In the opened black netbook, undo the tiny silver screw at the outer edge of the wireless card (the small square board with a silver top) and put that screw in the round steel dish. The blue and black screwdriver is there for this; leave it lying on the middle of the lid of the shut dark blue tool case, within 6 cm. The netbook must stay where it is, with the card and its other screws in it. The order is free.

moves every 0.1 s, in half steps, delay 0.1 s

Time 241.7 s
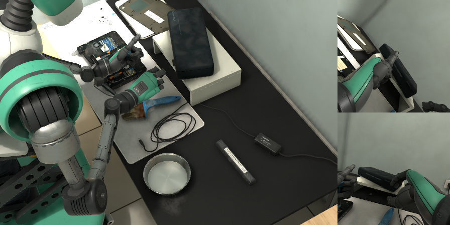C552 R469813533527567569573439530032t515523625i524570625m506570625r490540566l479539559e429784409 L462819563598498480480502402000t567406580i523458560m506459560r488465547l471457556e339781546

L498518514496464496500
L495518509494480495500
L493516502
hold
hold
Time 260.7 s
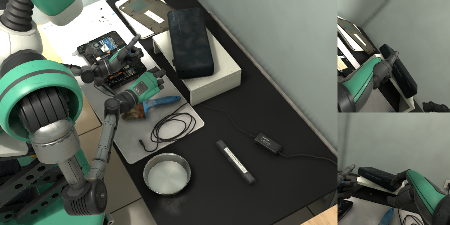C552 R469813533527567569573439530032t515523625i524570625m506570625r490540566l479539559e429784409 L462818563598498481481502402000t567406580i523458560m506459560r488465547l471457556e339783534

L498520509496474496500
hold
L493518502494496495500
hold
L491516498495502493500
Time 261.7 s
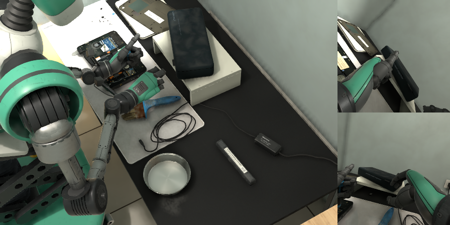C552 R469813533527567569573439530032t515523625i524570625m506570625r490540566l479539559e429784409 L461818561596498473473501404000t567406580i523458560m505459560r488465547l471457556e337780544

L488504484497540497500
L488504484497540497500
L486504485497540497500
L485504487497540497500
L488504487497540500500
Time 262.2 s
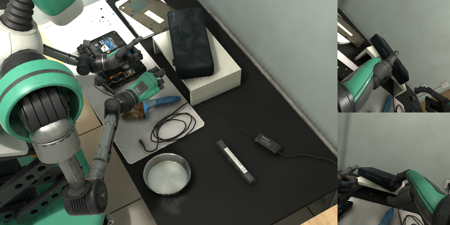C552 R469813533527567569573439530032t515523625i524570625m506570625r490540566l479539559e429784409 L458818556580496440440501420000t567406580i523458560m505459560r488465547l471457556e340771566

L485504487497542500500
L484504488497542500500
L481502491497542497500
L481502491497542497500
L483504492497542500500
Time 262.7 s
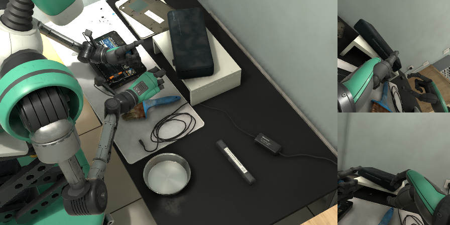C552 R469813533527567569573439530032t515523625i524570625m506570625r490540566l479539559e429784409 L452818552553496415415501447000t567405580i523458560m505459560r488465547l471457556e349764578

L483504492499542501500
L483502495497540500500
L483504495499540499500
L481504497499542499500
L483502498497542500500
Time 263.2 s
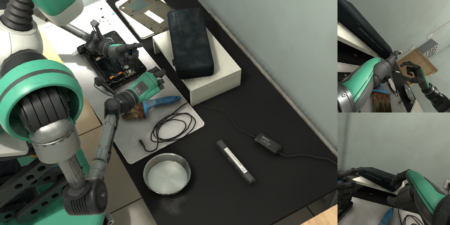C552 R469813533527567569573439530032t515523625i524570625m506570625r490540566l479539559e429784409 L446818550519496402402501481000t567405580i523458560m505459560r488465547l471457556e360762582

L482502500497542500500
L482502500497542500500
L480504501499542499500
L482502502499538499500
L490502502497524500500
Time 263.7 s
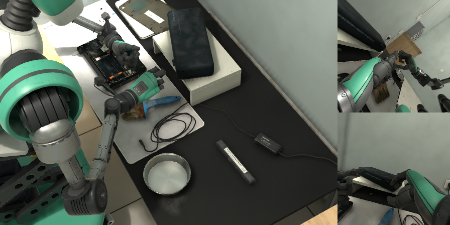C552 R469813533527567569573439530032t515523625i524570625m506570625r490540566l479539559e429784409 L440818551482496402402501518000t567405580i523458560m505459560r488465547l471457556e374763580

hold
hold
hold
hold
L501506499
L501508499
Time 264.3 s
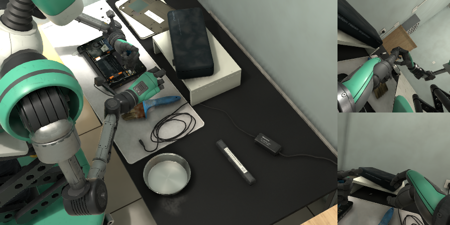C552 R469813533527567569573439530032t515523625i524570625m506570625r490540566l479539559e429784409 L439818552475495403403501525000t567405580i523458560m505459560r488465547l471457556e377764579

L500510497
L501512496499496501500
L507512495499482501500
L512510495496468502500
L515510498493460502500
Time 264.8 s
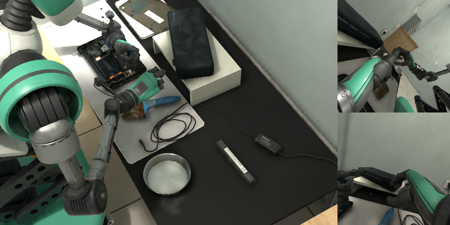C552 R469813533527567569573439530032t515523625i524570625m506570625r490540566l479539559e429784409 L441819551483498401401501517000t567406580i523458560m506459560r488465547l471457556e371763581

L517510499493458502500
L517512499494458500500
L516512501494458500500
L516510503493458502500
L517512505493458502500
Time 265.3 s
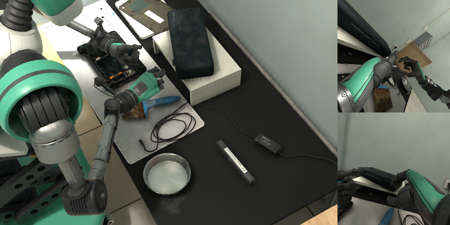C552 R469813533527567569573439530032t515523625i524570625m506570625r490540566l479539559e429784409 L447819550519498402402502481000t567406580i523458560m506459560r488465547l471457556e357763581

L517512505494456500500
L516512506494456500500
L515512508493456499500
L515514511493456499500
L513514512493456499500
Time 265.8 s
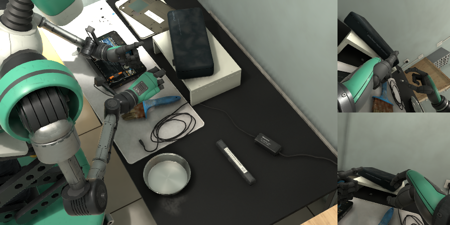C552 R469813533527567569573439530032t515523625i524570625m506570625r490540566l479539559e429784409 L453819552554498416416502446000t567406580i523458560m506459560r488465547l471457556e347766576

L512514511493456499500
L512516513493456499500
L509516514494456497500
L506516514494456497500
L506516514494456497500
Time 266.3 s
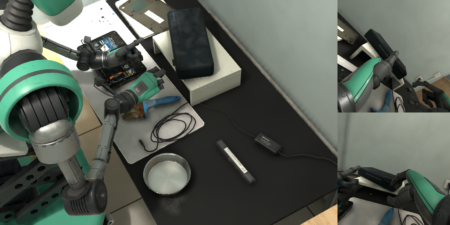C552 R469813533527567569573439530032t515523625i524570625m506570625r490540566l479539559e429784409 L458819556581498441441502419000t567406580i523458560m506459560r488465547l471457556e339774561

L504516517493456496500
L502516518493456496500
L504518517494456497500
L502518518494456497500
L498518517496456496500
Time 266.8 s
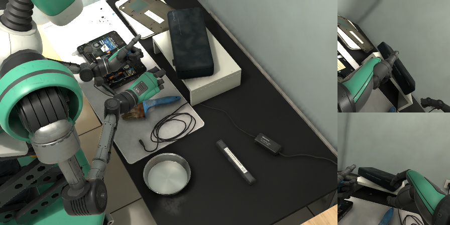C552 R469813533527567569573439530032t515523625i524570625m506570625r490540566l479539559e429784409 L461819562597498474474502403000t567406580i523458560m506459560r488465547l471457556e338783537

L497518516494460495500
L495518512494474495500
hold
hold
L493518499
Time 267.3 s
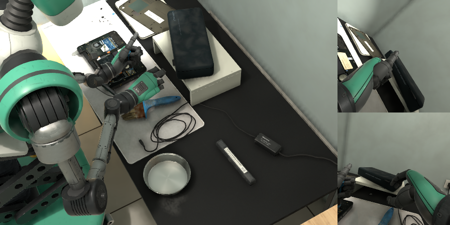C552 R469813533527567569573439530032t515523625i524570625m506570625r490540566l479539559e429784409 L462818565600498495495502400000t567406580i523458560m506459560r488465547l471457556e342785525

L493514493497508495500
L492510488497524495500
L492506485496536496500
L491504484496540496500
L489504482497540495500
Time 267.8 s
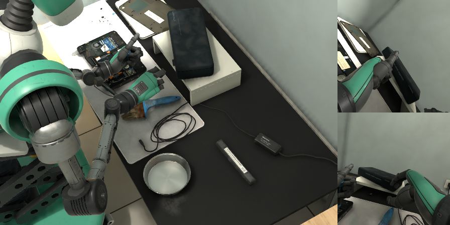C552 R469814533527567569573439530032t515523625i524570625m506570625r490540566l479539559e429784409 L461818562597498476476501403000t567406580i523458560m506459560r488465547l471457556e337781541

L491504484497540497500
L488504484497540497500
L486504485497540497500
L488504487497540500500
L488504487497540500500
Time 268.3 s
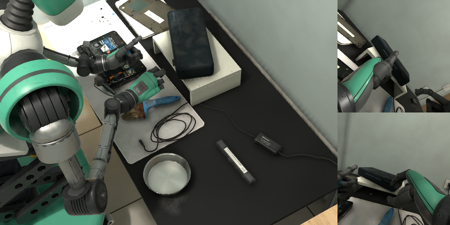C552 R469813533527567569573439530032t515523625i524570625m506570625r490540566l479539559e429784409 L458818557582496443443501418000t567405580i523458560m505459560r488465547l471457556e339772564

L485504487499540499500
L482504487499542499500
L482502490496542499500
L484504491497542500500
L483504492497542500500
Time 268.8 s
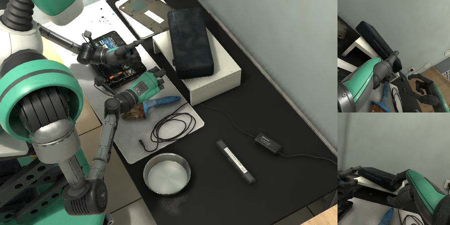C552 R469813533527567569573439530032t515523625i524570625m506570625r490540566l479539559e429784409 L453818553556496417417501444000t567405580i523458560m505459560r488465547l471457556e348765577

L483502492497542500500
L481504494499542499500
L481504494499542499500
L481502497497540500500
L483502498497540500500
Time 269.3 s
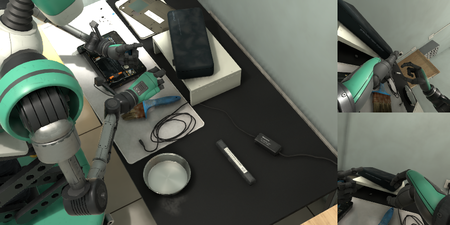C552 R469813533527567569573439530032t515523625i524570625m506570625r490540566l479539559e429784409 L447818551522496403402501478000t567405580i523458560m505459560r488465547l471457556e358763581

L483502498497542500500
L480504498499542499500
L480504501499542499500
L483502504497542500500
L487502502497532500500
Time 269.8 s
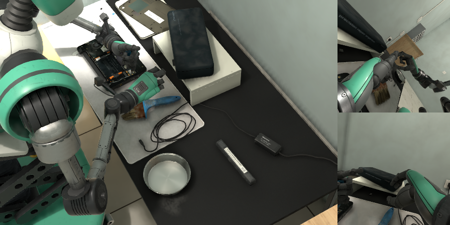C552 R469813533527567569573439530032t515523625i524570625m506570625r490540566l479539559e429784409 L441818551486496401401501514000t567405580i523458560m505459560r488465547l471457556e373764580

hold
hold
L500502500497502500500
hold
hold
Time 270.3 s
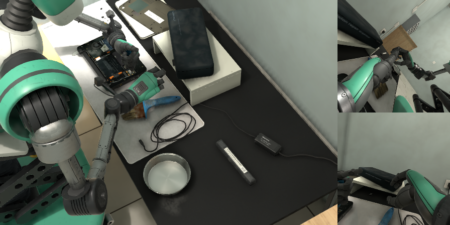C552 R469813533527567569573439530032t515523625i524570625m506570625r490540566l479539559e429784409 L439818552475495403403501525000t567405580i523458560m505459560r488465547l471457556e376764579

L500502497
L500504497
L500508497
L500510497
hold
L504512496499490501500
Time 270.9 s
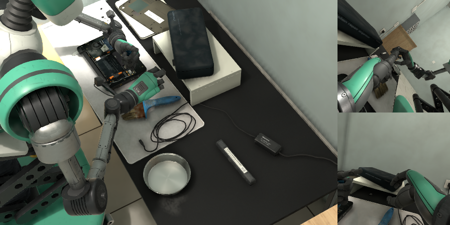C552 R469813533527567569573439530032t515523625i524570625m506570625r490540566l479539559e429784409 L439818551475496403403502525000t567405580i523458560m506459560r488465547l471457556e377764579

L511510497496474502500
L517510496495462503500
L518510498495458503500
L517512496496458502500
L516512501494458500500
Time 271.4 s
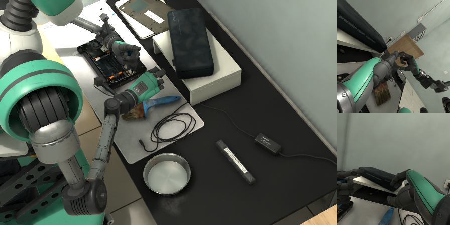C552 R469813533527567569573439530032t515523625i524570625m506570625r490540566l479539559e429784409 L444819550501497400400501499000t567406580i523458560m506459560r488465547l471457556e363763581

L517512502493458502500
L517510505492456500500
L516512506493456499500
L517514505494456500500
L516514506494456500500
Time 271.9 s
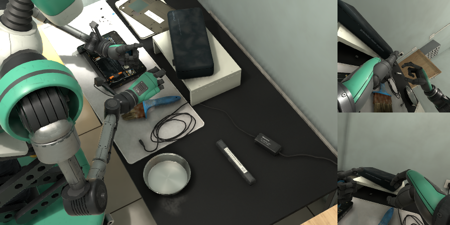C552 R469813533527567569573439530032t515523625i524570625m506570625r490540566l479539559e429784409 L450819551537497407407502463000t567406580i523458560m506459560r488465547l471457556e351764579

L513514509493456499500
L513514509493458499500
L512514511493458499500
L512516513493456499500
L512516513493456499500
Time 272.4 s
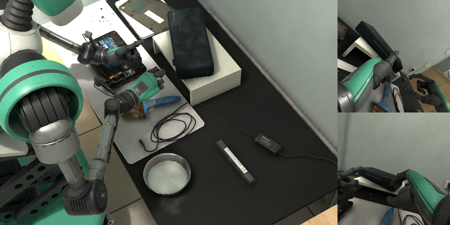C552 R469813533527567569573439530032t515523625i524570625m506570625r490540566l479539559e429784409 L456819554568498427427502432000t567406580i523458560m506459560r488465547l471457556e342769570

L506514514493456496500
L505516515493456496500
L505518515494456497500
L505518515494456497500
L502516518493456496500
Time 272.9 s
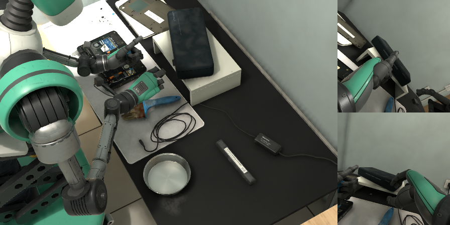C552 R469813533527567569573439530032t515523625i524570625m506570625r490540566l479539559e429784409 L460819559590498456456502410000t567406580i523458560m506459560r488465547l471457556e337779549

L502518518493456496500
L501518517496456496500
L498518517496456496500
L495518514494466495500
L493518507494482495500
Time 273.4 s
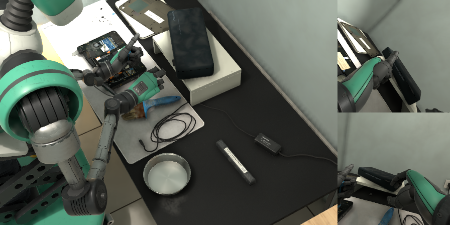C552 R469813533527567569573439530032t515523625i524570625m506570625r490540566l479539559e429784409 L462818565600498492492502400000t567406580i523458560m506459560r488465547l471457556e342785525

hold
hold
hold
L494516495496508496500
L492510488497524495500
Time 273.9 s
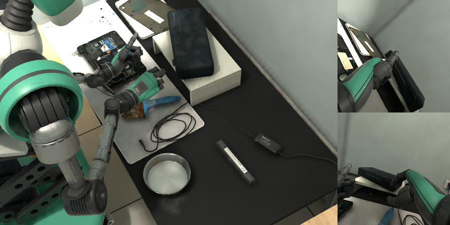C552 R469813533527567569573439530032t515523625i524570625m506570625r490540566l479539559e429784409 L462818565600498495495502400000t567406580i523458560m506459560r488465547l471457556e341785525

L492506482497536495500
L491504484497538495500
L491504484496540496500
L491504484497540497500
L488504484497540497500
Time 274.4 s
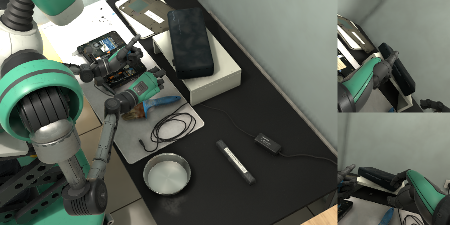C552 R469813533527567569573439530032t515523625i524570625m506570625r490540566l479539559e429784409 L460818560593497462462501407000t567406580i523458560m505459560r488465547l471457556e336779550

L486504485497540497500
L485504487497540497500
L488504487497540500500
L485504487497542500500
L485504487497542500500
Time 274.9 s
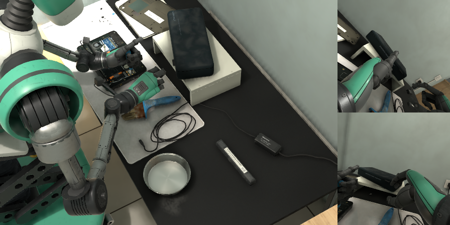C552 R469813533527567569573439530032t515523625i524570625m506570625r490540566l479539559e429784409 L456818555573496432432501427000t567406580i523458560m505459560r488465547l471457556e342769570

L484504488499542499500
L482504490499542499500
L481502494496542499500
L481502494496542499500
L481504494497542500500
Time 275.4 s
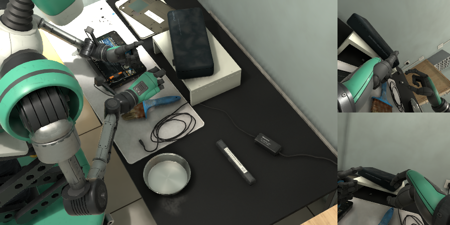C552 R469813533527567569573439530032t515523625i524570625m506570625r490540566l479539559e429784409 L451818552543496410410501457000t567406580i523458560m505459560r488465547l471457556e351764579

L481504494499540499500
L483504495499540499500
L483502498497542500500
L482502500497542500500
L482504500497542500500
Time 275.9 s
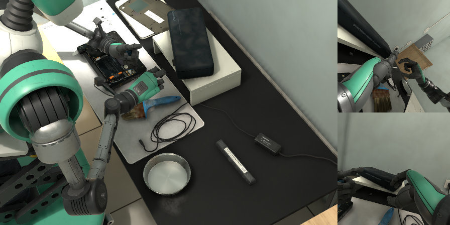C552 R469813533527567569573439530032t515523625i524570625m506570625r490540566l479539559e429784409 L445818551508495400400501492000t567406580i523458560m505459560r488465547l471457556e363763581

L480504501499542499500
L480504501499542499500
L487502502497532500500
L494502500499516501500
hold
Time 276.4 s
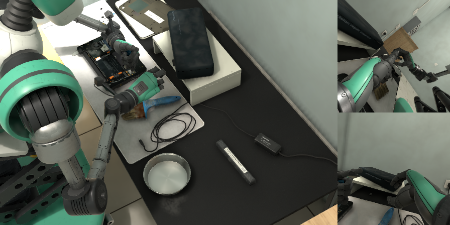C552 R469814533527567569573439530032t515523625i524570625m506570625r490540566l479539559e429784409 L439818551476495403403501524000t567406580i523458560m505459560r488465547l471457556e375764579

L499502499497502500500
hold
L501502499
hold
L501504499
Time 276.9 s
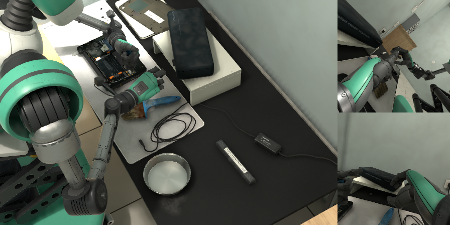C552 R469813533527567569573439530032t515523625i524570625m506570625r490540566l479539559e429784409 L439818552475495403403501525000t567406580i523458560m505459560r488465547l471457556e376764579

L500508497
L500510497
L499512499
L503512497497490500500
L512512495496472502500
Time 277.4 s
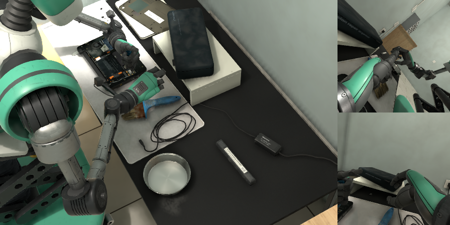C552 R469813533527567569573439530032t515523625i524570625m506570625r490540566l479539559e429784409 L439819551477497403403502523000t567406580i523458560m506459560r488465547l471457556e375764579

L517510496495462503500
L518510498495458503500
L517510499493458502500
L517512502493458502500
L516512501494458500500
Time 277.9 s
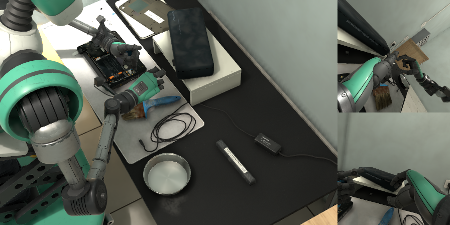C552 R469813533527567569573439530032t515523625i524570625m506570625r490540566l479539559e429784409 L446819550512497401401501488000t567406580i523458560m506459560r488465547l471457556e360763581

L517512502494456500500
L516512506493456499500
L515512508492458500500
L516514506493458502500
L516514509494456500500
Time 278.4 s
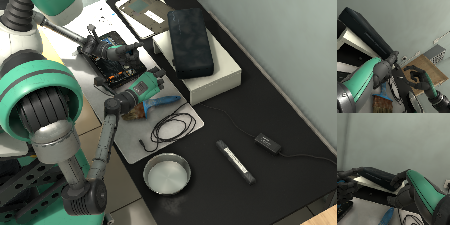C552 R469813533527567569573439530032t515523625i524570625m506570625r490540566l479539559e429784409 L452819552547498412412501453000t567406580i523458560m506459560r488465547l471457556e349765578

L513514509493456499500
L512514511493456499500
L512516513493456499500
L511516512494456497500
L508516512494456497500
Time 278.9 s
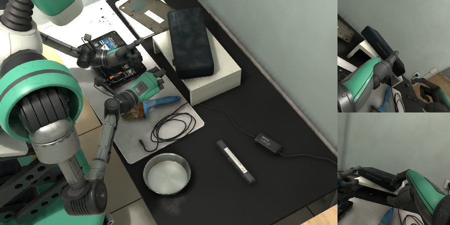C552 R469813533527567569573439530032t515523625i524570625m506570625r490540566l479539559e429784409 L457819555576498435435502424000t567406580i523458560m506459560r488465547l471457556e340771566

L505516515493456496500
L504516517493456496500
L504516517493456496500
L504518517494456497500
L502518518494456497500
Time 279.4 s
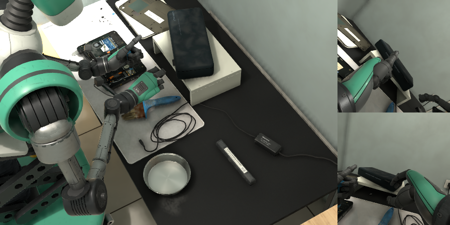C552 R469813533527567569573439530032t515523625i524570625m506570625r490540566l479539559e429784409 L461819560594498467467502406000t567406580i523458560m506459560r488465547l471457556e337781543

L500518518493456496500
L497518519494456495500
L496520513496466496500
L496520504496482496500
hold
